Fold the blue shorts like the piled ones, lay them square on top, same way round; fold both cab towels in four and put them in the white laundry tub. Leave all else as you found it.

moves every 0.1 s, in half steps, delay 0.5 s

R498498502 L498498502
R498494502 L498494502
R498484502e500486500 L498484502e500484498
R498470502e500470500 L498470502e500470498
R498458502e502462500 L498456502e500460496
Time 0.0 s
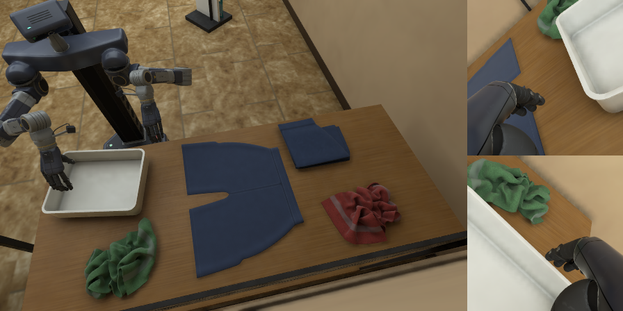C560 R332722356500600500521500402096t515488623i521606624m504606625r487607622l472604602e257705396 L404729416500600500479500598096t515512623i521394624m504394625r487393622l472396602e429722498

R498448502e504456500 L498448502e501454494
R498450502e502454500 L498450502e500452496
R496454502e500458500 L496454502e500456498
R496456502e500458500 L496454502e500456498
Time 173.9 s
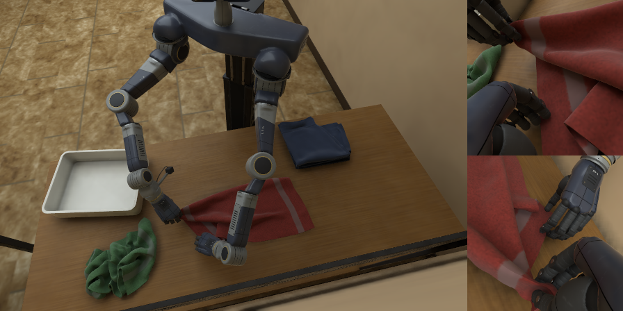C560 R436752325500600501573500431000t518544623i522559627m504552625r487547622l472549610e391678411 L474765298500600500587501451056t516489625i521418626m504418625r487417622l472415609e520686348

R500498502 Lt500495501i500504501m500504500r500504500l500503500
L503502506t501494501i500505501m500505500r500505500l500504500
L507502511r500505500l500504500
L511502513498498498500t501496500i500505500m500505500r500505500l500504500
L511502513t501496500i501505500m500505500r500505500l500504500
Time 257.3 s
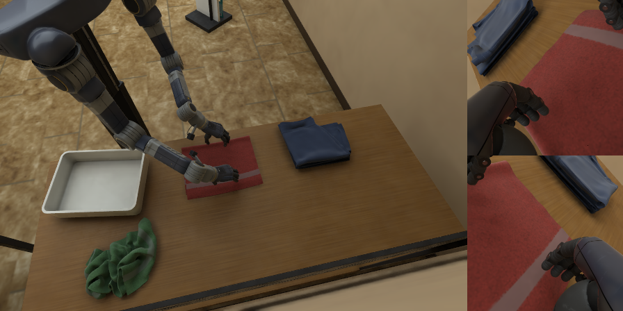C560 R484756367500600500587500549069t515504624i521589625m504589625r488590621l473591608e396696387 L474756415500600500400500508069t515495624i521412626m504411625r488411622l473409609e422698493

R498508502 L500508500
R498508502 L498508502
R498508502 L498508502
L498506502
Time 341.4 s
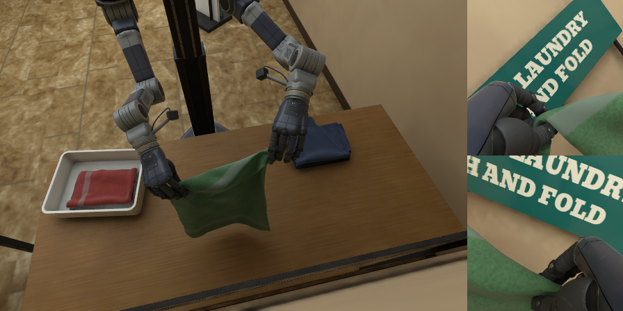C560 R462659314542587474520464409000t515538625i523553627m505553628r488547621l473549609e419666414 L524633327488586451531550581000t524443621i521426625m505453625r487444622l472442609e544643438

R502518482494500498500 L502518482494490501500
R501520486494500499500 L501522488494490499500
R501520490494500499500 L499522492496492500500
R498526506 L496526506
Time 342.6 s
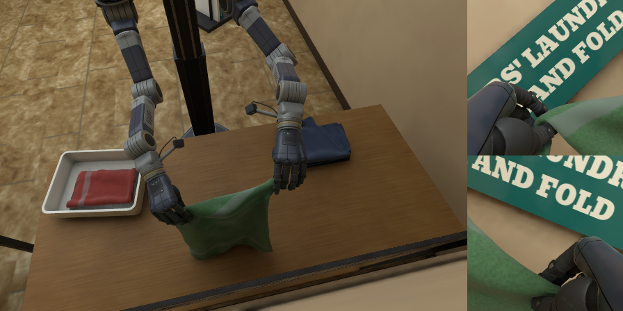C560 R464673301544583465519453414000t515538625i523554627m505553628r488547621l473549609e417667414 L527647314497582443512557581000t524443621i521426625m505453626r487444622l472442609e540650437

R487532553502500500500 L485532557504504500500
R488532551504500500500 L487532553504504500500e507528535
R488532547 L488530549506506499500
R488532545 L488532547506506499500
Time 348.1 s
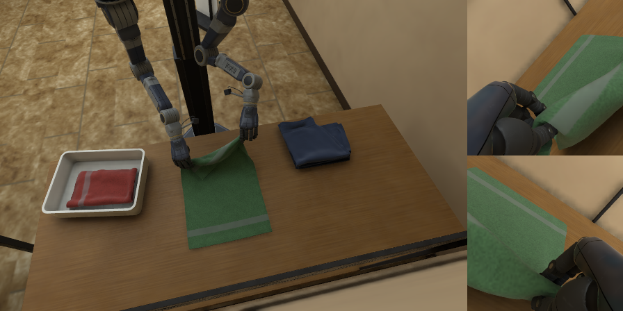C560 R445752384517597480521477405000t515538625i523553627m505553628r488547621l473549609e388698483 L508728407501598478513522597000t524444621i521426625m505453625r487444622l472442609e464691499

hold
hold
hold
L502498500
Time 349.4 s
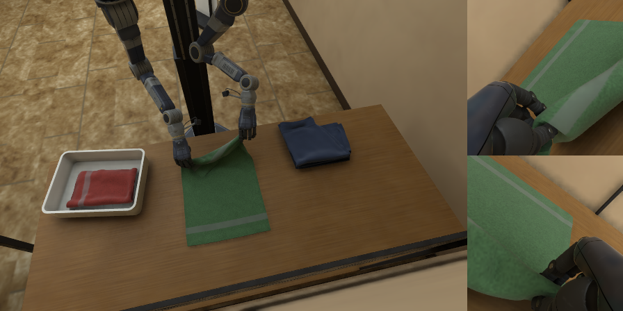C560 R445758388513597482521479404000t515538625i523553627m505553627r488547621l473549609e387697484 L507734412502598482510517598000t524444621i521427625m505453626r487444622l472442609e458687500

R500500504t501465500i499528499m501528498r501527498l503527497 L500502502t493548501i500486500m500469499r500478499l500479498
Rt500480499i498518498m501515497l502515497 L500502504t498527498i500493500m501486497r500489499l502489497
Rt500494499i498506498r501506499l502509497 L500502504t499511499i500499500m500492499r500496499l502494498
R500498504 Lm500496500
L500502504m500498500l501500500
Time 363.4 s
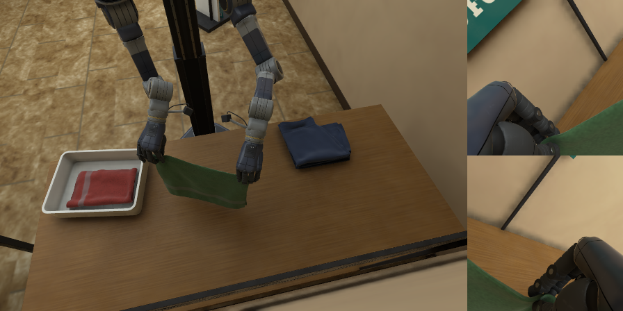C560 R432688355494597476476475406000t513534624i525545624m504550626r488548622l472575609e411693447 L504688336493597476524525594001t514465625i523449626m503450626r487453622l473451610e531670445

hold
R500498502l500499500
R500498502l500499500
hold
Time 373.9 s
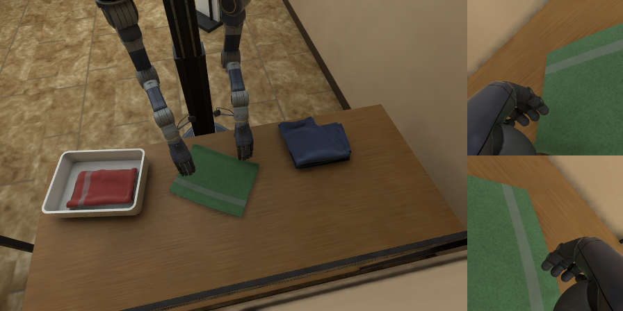C560 R445741378500600498552498414069t515505624i521589626m504589625r487589622l473591609e397699470 L502741397500600497485503599069t515495624i521411625m504411625r488411622l473409609e492699502

R503500466500470500500 L464500501502482500500e558500461
R502500480500482500500 L478500500e545498470
R498498496500494502500 L496500502500496500500e517498487
Le504500498
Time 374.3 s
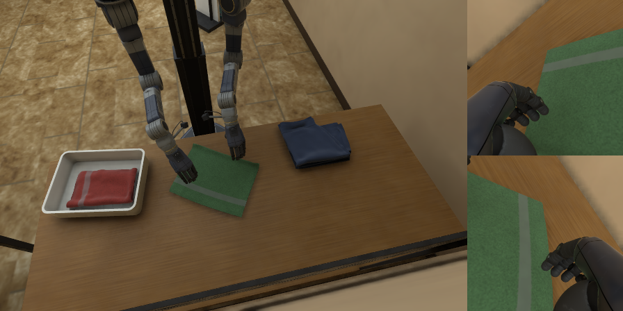C560 R446742371500600499570499428069t515505624i521589626m504589625r487589622l473591609e403698460 L494741397501600499472501596069t515495624i521411625m504411625r488411622l473409609e496699500

hold
hold
hold
L500500502 B500497503
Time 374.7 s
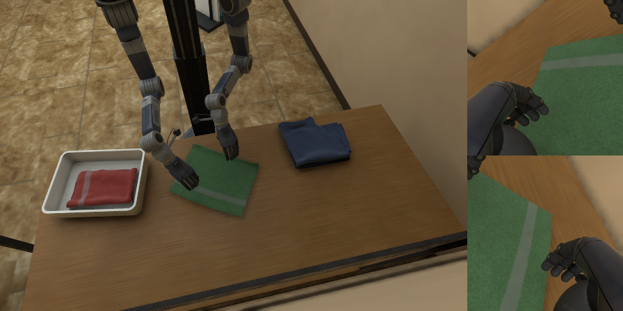C560 R447742362500600500585500447069t515505624i521589626m504589625r487589622l473591609e407695449 L486742396500600500460500592069t515495624i521411625m504411625r488411622l473409609e505699494

B502489513
B504478528
R494500499500500498500 L494498499500500500500 B506467542
B509457553
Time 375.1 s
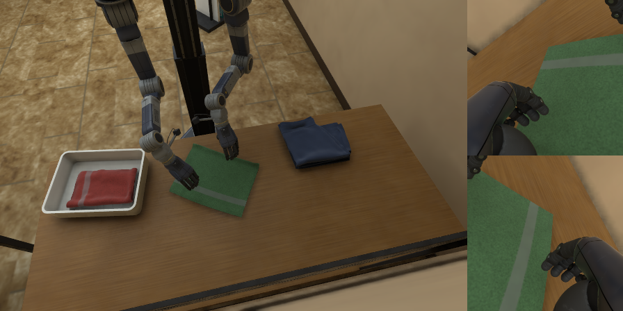C560 R447741363499600500585500447069t515505624i521589626m504589625r487589622l473591609e407695449 L486742397500600500459500591069t515495624i521411625m504411625r488411622l473409609e505699494

B511450561
B511446567
L500500500 B512445570
B512446570
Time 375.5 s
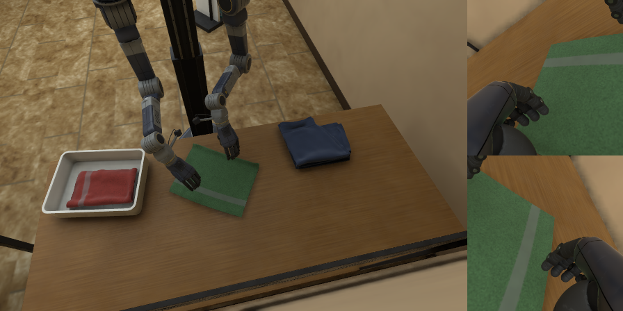C560 R449741362499600499587501451069t515505624i521589626m504589625r487589622l473591609e404695445 L487742397500600500455500589069t515495624i521411625m504411625r488411622l473409609e501699495

B511449566
B510454558
B508461548
B506470537
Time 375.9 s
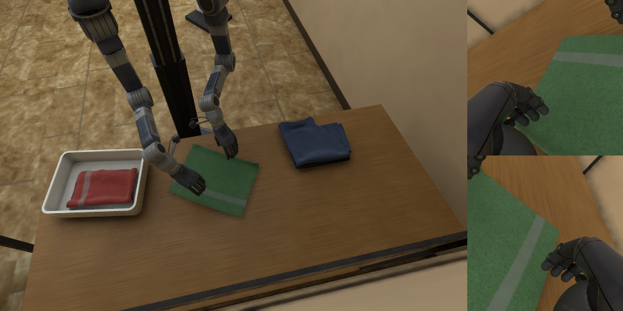C560 R454742355500600500595500468069t515505624i521589626m504589625r487589622l473591609e396695430 L484742397500600500440500580069t515495624i521411625m504411625r488411622l473409609e482699496

B503481524
hold
hold
hold
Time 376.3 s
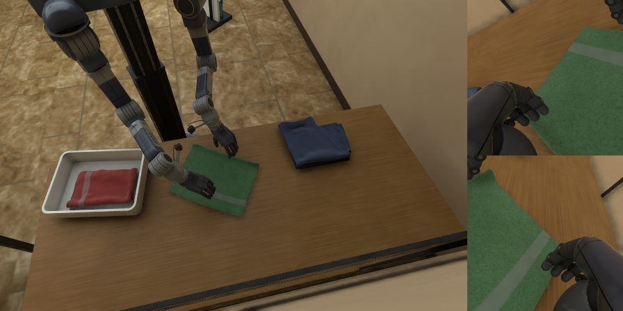C560 R463742350500600500599500488069t515505624i521589626m504589625r487589622l473591609e391695411 L484742397500600500425500566069t515495624i521411625m504411625r488411622l473409609e461699494

hold
hold
hold
hold
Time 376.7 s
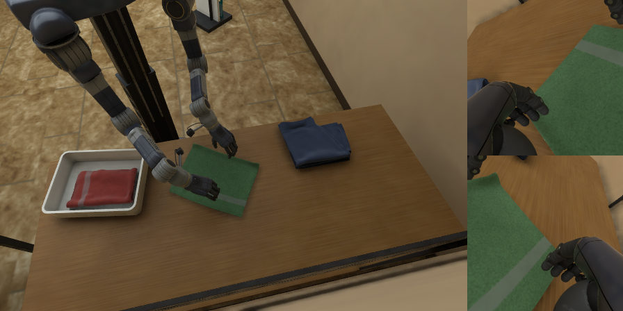C560 R466742348500600500600500496069t515505624i521589626m504589625r487589622l473591609e389695404 L483742397500600500420500560069t515495624i521411625m504411625r488411622l473409609e453699492

hold
hold
hold
R498516500500504500500 L498516502500496500500
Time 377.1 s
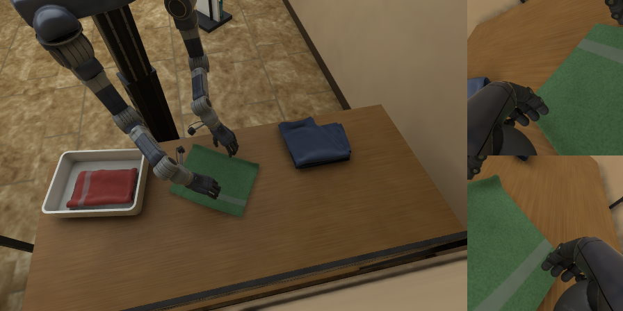C560 R467742349500600500600500495069t515505624i521589626m504589625r487589622l473591609e389695404 L484742398500600500420500560069t515495624i521411625m504411625r488411622l473409609e454699492

R496534498500506500500 L496534500500494500500
R496540500500506500500 L496540498500494500500
R498538500500508500500 L498538498500492500500
R498538500500508500500 L498538498500492500500
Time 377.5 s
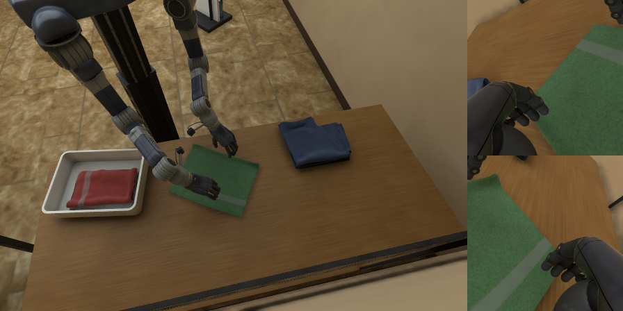C560 R466742349500600500600500495069t515505624i521589626m504589625r487589622l473591609e389695404 L484742397500600500420500560069t515495624i521411625m504411625r488411622l473409609e454699492

R498536500500508500500 L498536500498492500500
R498522500 L500520500
hold
L498498502
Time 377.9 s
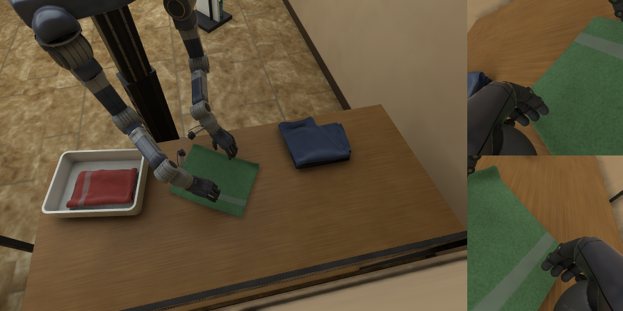C560 R466748348500600500600500492069t515505624i521589626m504589625r487589622l473591609e389695405 L483748397500600500418500557069t515495624i521411625m504411625r488411622l473409609e455699491

hold
R498502502 L498502502
R500522500 L498522502
R502540500 L496540502
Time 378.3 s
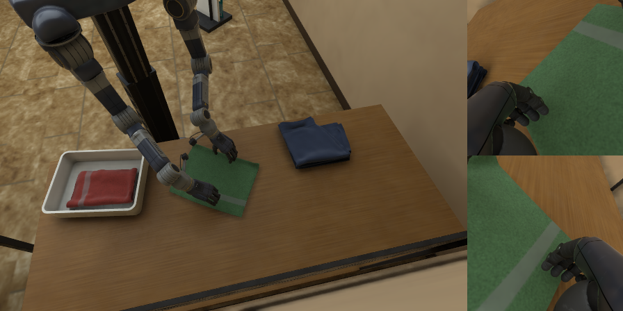C560 R466755348499600501599501487069t515505624i521589626m504589625r487589622l473591609e389695405 L483755396500600500415500552069t515495624i521411625m504411625r488411622l473409609e458698490

R502534500 L498536504
R500520500 L500520502
R500512502 L498514502
R498510502 L498512502
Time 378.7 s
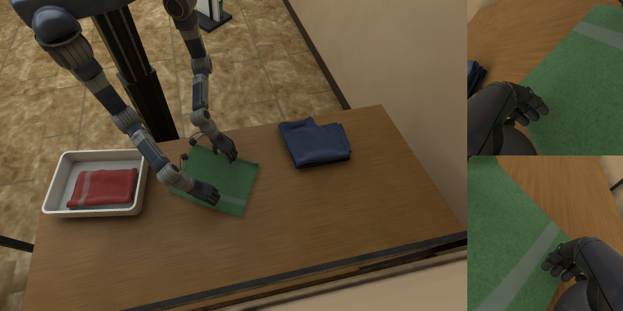C560 R466755348500600500599500486069t515505624i521589626m504589625r487589622l473591609e389695405 L483755396500600500415500552069t515495624i521411625m504411625r488411622l473409609e457698490

R498506502
L498504502
R498504502500500500500 L498504502m500501501
hold
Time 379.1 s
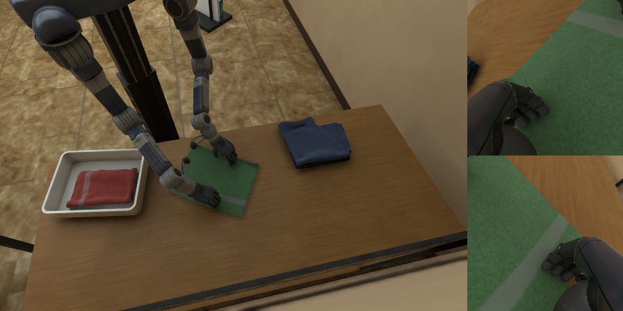C560 R466763348500600500599501487069t515505624i521589626m504589625r487589622l473591609e390694404 L483763396500600500415500553069t515495624i521411625m504411625r488411622l473409609e458698489

Rt500507500i500497499m500496500r500496500l500496501 Lt500495500i500505500m500504500r500504500l500504500
R498504502m500495500r500495500l500495501 Li500506500m500505500r500505500l500505500
R498506502t500507500i500495500r500495500l500495500 L498506502t500495500m500505500r500505500l500505500
Rt500506500i500494500m500495500r500495500l500496500 Lt500495500i500506500m500505500r500505500l500505500
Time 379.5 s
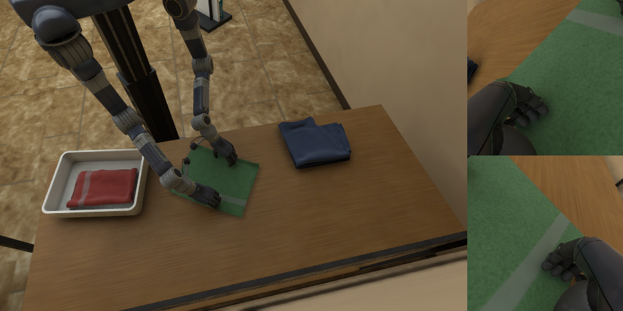C560 R466764348500600500599500486069t515505624i521588626m504589625r487589622l473591609e390694403 L483764396500600499415500553069t515495624i521411625m504411625r488411622l473409609e459698489

Ri500494500m500495500r500495500l500497500 Lt500495500m500505500r500505500l500506500
Rt500505500i500495500m500495500r500495500l500496500 Lt500495500i500505500m500505500r500505500l500505500
Rt500505500i500495500m500495500r500495500l500496500 Lt500495500i500505500m500505500r500505500l500505500
Ri500495500m500495500r500495500l500496500 Lt501495500i500505500m500505500r500505500l500506500
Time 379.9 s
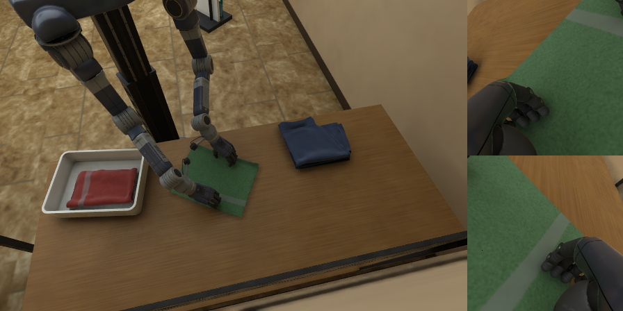C560 R467764348500600500599500486063t515508624i521586625m504586625r487586622l473587610e390694404 L483764396500600499415501553064t515493624i521414625m504413625r488414622l473414609e459698489

Rt500505500i500495500m500495500r500495500l500496500 Lt501495500i500505500m500505500r500505500l500505500
Rt500505500i500495500m500496500r500495500l500496500 Lt500495500i500505500m500505500r500505500l500505500
Ri500495500m500496500r500495500l500496500 Lt500495500i500505500m500505500r500505500l500505500
Rt500505500m500496500r500495500l500496500 Lt500495500i500505500m500505500r500505500l500505500
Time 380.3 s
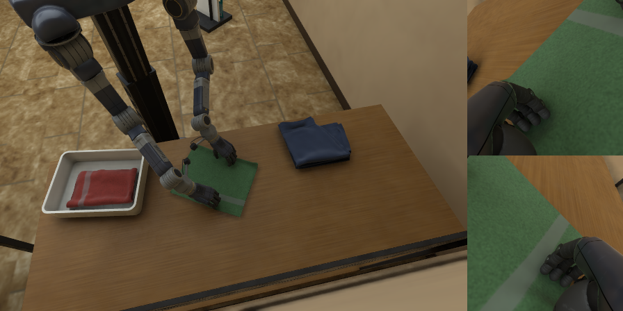C560 R467764348500600500599499486055t515511624i521581625m504581625r487580622l473582610e390694403 L483764396500600499415501553057t514491624i521418625m504418625r488419622l473420609e459698489

Rt500505500i500496500m500496500r500495500l500496500 Lt500494500i500505500m500505500r500506500l500505500
Ri500496500m500496500r500495500l500496500 Li500505500m500505500r500506500l500505500
Rt500505500i500496500m500496500r500495500l500496500 Lt501494500i500505500m500505500r500506500l500505500
Rt500505500i500495500m500496500r500495500l500495500 Lt501494500i500505500m500505500r500506500l500505500
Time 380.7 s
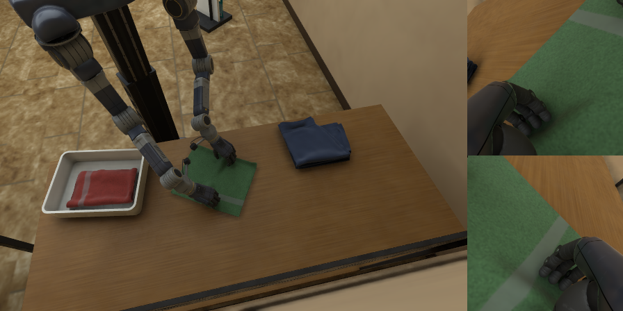C560 R467764348500600500599500487048t515514624i521577625m504577625r487575622l473577609e390694403 L483764396500600499415501553051t515488624i521422625m504422625r488425622l473426609e459698489

Rt500505500m500496500r500495500l500495500 Lt500494500i500505500m500505500r500506500l500505500
Rt501505500i499495500m500496500r500494500l500495500 Lt500494500i500506500m500505500r500506499l500505500
Rt501506500i499495500m500496500r500494500l500494500 Lt500493500i500506500m500505500r500506499l500505500
Ri500495500m499496500r500494500l500494500 Lt500493500i499506500m500505500r500506500l500505500
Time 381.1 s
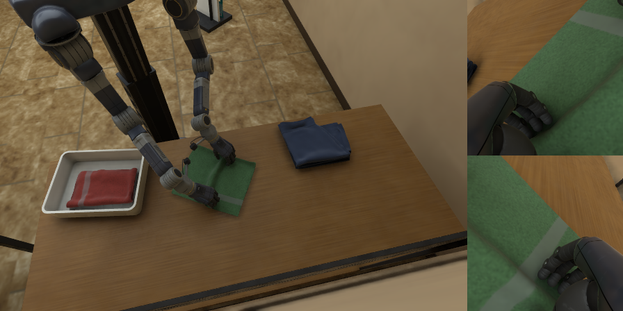C560 R467764348500600500599500487041t515517624i521574625m504573625r487569622l473572609e390694403 L483764396500600499415501553043t514485624i521426625m504427625r488431622l472432609e459698489

Rt500506500i500494500m499496500r500494500l500494500 Lt500493500i499507500m500505500r500505500l500505500
Rt500506500i500494500m500496501r500494499l500494500 Lt500492500i500507500m500505500r500505500l500505500
Rt500507500i500494500m500496501r500494499l500494500 Lt500491499i500508499m500505500r500506499l500505500
Rt500507499i500493499m500495500r500494500l500494500 Lt500491499i500509499m500506500r500506500l501505500
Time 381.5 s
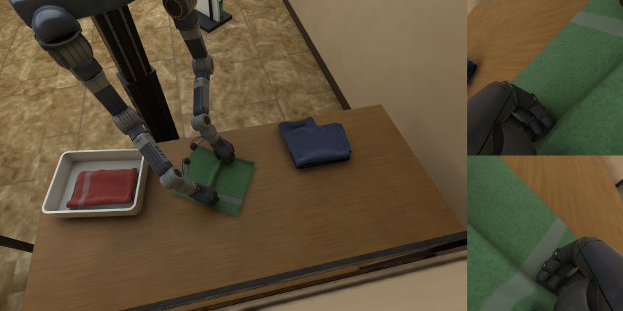C560 R467764348500600500599500487032t515521624i521569625m505568625r487562622l472566609e390694403 L483764396500600499415501553032t515480625i522432626m504433625r488439622l472440609e459698489

Rt500508499i500492499m500494499r500495500l500494500 Lt500491499i499509499m500506500r500506500
Rt500508499i499493499m500494499r500495500l500495500 Lt500497499i499509499m500506499r500505500
Rt500502500i499493500m500495500 Li499504499m500507499l500501500
Ri499493500m500495500 Lm500507499
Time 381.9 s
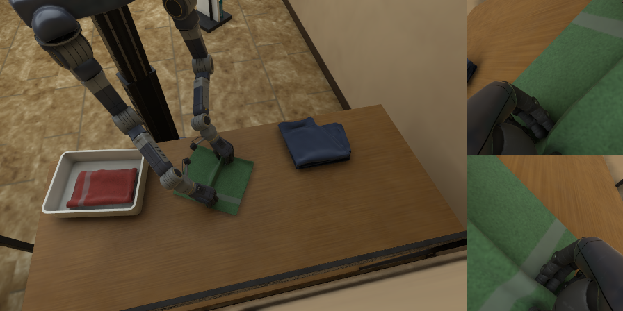C560 R467764348500600500599500487023t515526625i521564626m504564625r487555622l472558610e390694403 L483764396500600499415501553022t515475625i521437627m504438626r487444622l472446609e459698489

Ri500491498m500494499 Lt500495499i500503498m500502499l500499500
R494508499i500490497m500493499 L497508508t501485497i500510497m500503498l500499500
Ri500495498 Lt502476493i499515495m500506496
Ri499497499m500494499 Lt503470489i498518493m500508496
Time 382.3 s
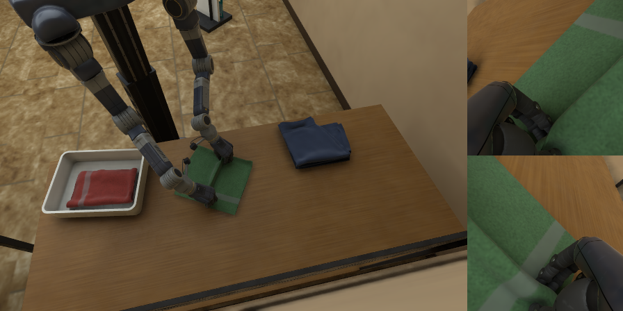C560 R467764348501600500599500487014t515530625i522558626m504559625r487550622l472551610e390694403 L483764396500600499415501553014t515472625i521443627m504442626r487450623l473451609e459698489

R492498501t500510498i499495498m500498498 L498498506502498500500t503471489m500508496l500501500
R492486501500498502500t501520495i499490497m500496498 L499486506
R496478500t502529490i498485494m500493496 L499478506502496500500i500517493m500508496
R498470500500498500500t503531488i498483493m501492496 L499472506t504472489
